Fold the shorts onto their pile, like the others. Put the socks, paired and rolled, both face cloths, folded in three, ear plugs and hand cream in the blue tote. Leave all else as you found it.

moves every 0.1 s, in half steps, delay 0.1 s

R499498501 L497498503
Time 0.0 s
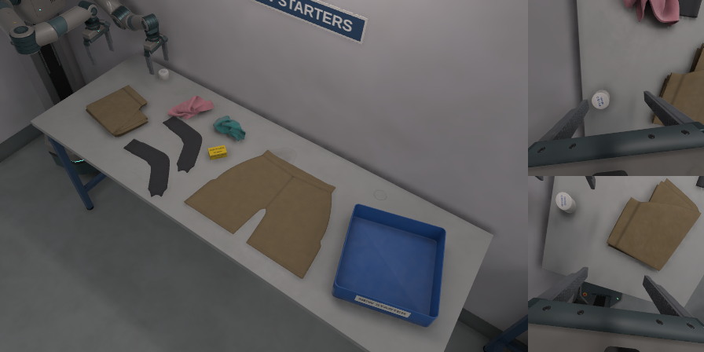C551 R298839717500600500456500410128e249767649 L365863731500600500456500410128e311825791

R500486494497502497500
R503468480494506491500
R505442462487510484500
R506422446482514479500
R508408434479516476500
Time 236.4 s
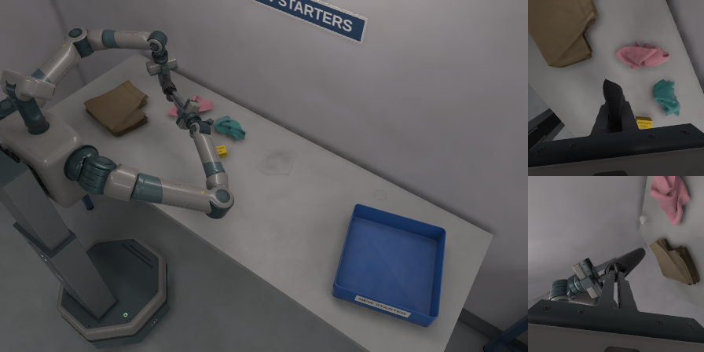C551 R406814616449500586451582471008e462826476 L394827636500600500586500550017e309766642

R499496501501502499500
R501494504506502494500
R506490506509504489500
R508486509513506485500
R513478510519510479500
R515474513521512473500
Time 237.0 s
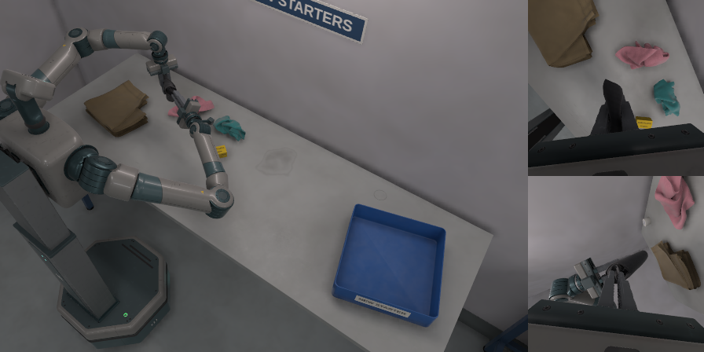C551 R407813617451499587454585475008e462826477 L394827636500600500586500550017e309766642

R518468513527512468500
R521462516530514462500e503492511
R523454514536516456500e503492511
R523446514540518452500e506486511
R520438509546518447500e503488514
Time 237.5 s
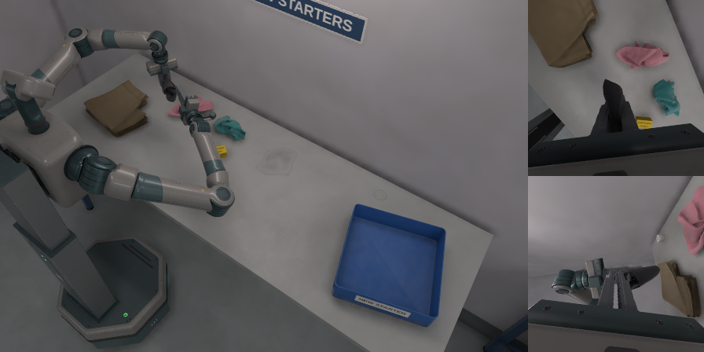C551 R412806620458493590474596495008e462824478 L394827636500600500586500550017e309766642

R517428506550520442500e504488513
R511420500554520438500e504486513
R504414496557522435500e504488516
R493406487563522430500e504486516
R483398477570522423500e506480517
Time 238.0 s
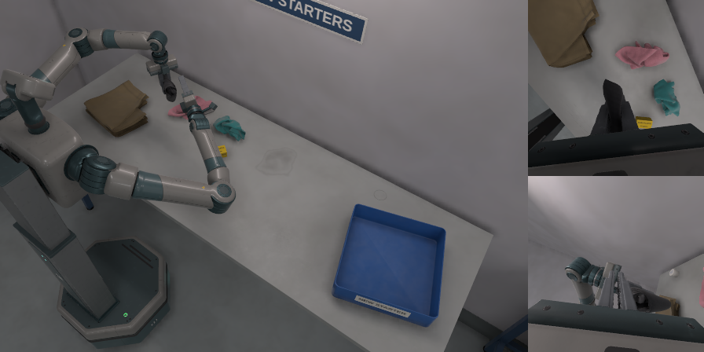C551 R416794621464478591513595529008e463821479 L394827636500600500586500550017e309766642

R473400467571522421500e507476516
R461404457574520421500e508474514
R448408447578520420500e510472516
R434416436581518417500
R423428424586516416500
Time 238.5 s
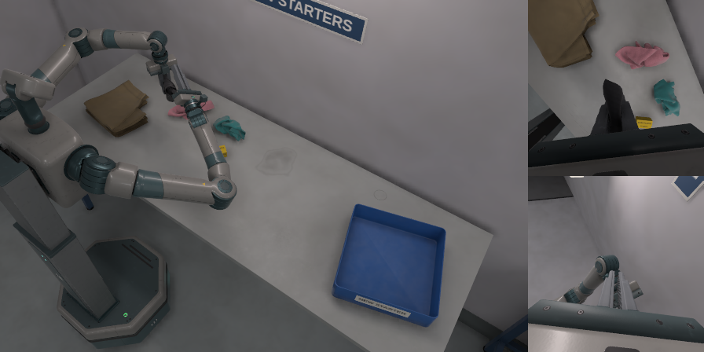C551 R412774615459455579563549561008e465817481 L394827636500600500586500550017e309766642

R412444416588514416500
R403460407591512416500
R399478400594508416500e507470516
R402494392598506415500e508466511
R412510388605506413500e510464507
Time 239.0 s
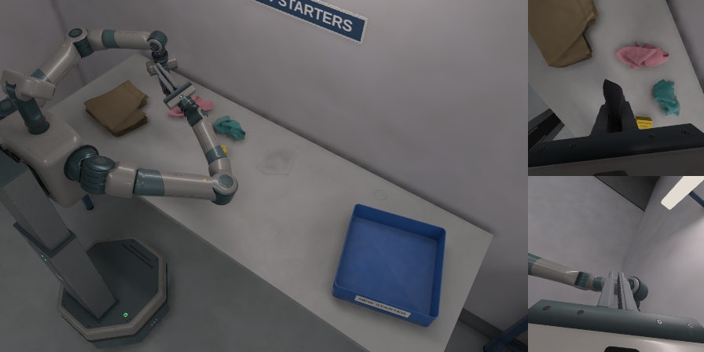C551 R395763598435445552575466557008e466813483 L394827636500600500586500550017e309766642

R422526386612504412500e510466504
R432542388618502412500e510462504
R439560395622498410500e510456507
R444578406624492412500e508454514
R450592420621484415500e508450520
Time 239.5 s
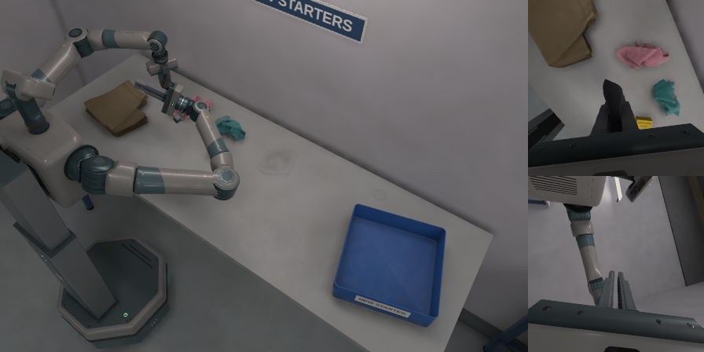C551 R379768576407467519533406500008e468805483 L394827636500600500586500550017e309766642

R461602435617476419500e507446527
R474606445612470423500e504442533
R490608453605462427500e504442530
R507608462600456430500e503442528
R526604472594450433500e503440525
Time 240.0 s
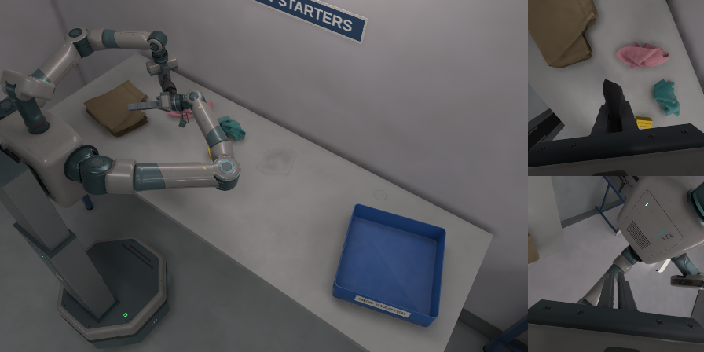C551 R372789562402518497490432428008e470795487 L394828636500600500586500550017e309766642

R543598481587448434500e500444525
R555588488580444436500e500444523 Le501498499
R567578493571442438500e498446521
R575566499563442441500e497448520
R581556502556442442500e496452518
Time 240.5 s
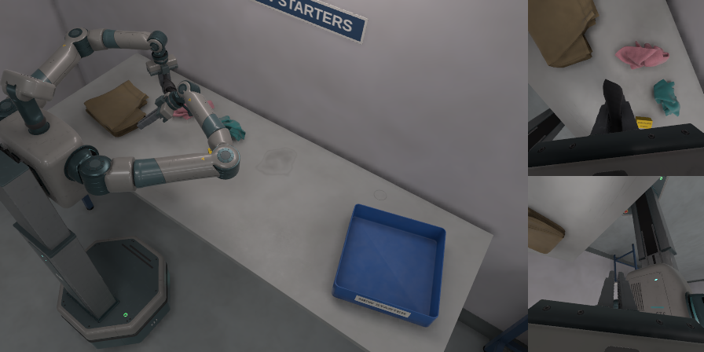C551 R381808558423563489505489401008e470783491 L394827636500600500586500550017e309766642

R585546506549444444500e494448517
R586534511541446445500e496450513
R585522512534448449500e494454514
R582514512529450452500e496460510
R579508512524454456500e496466507
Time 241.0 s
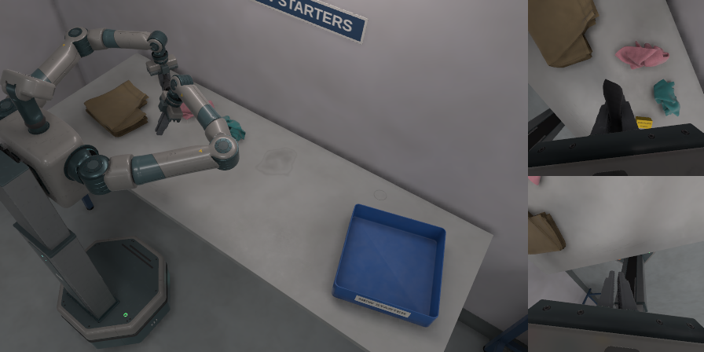C551 R398818559457590492544513411008e469773493 L394827636500600500586500550017e309766642

R573500512520460458500e494466508
R568494512516464462500e494470508
R558492510512468466500e496474507
R551490509510472470500
R542490509507476476500
